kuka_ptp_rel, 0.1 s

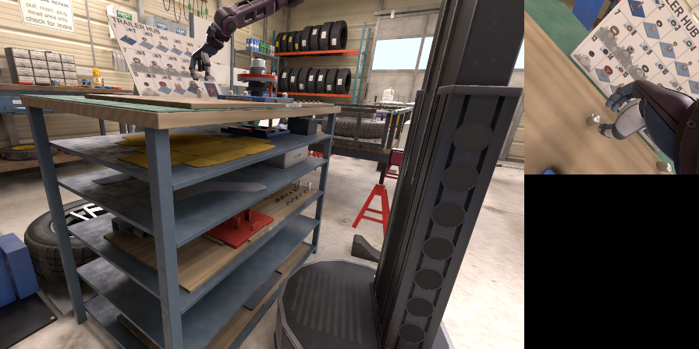R joints 73 24 -106 62 47 -43 71, 641 -130 943, 0 0 -100, 100 -9 0, 31, tips 12 18 104, 20 61 105, 5 61 105, -8 33 56, -18 33 50. Torso joints 823. Base. Camera 131 707 891, 28 -91 -30, -95 -31 5

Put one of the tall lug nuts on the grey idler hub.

PTP_REL {A1 -1.33, A2 -1.48, A3 -0.10, A4 -3.11, A5 -0.27, A6 1.69, A7 -0.94}
GRIP(30.3)
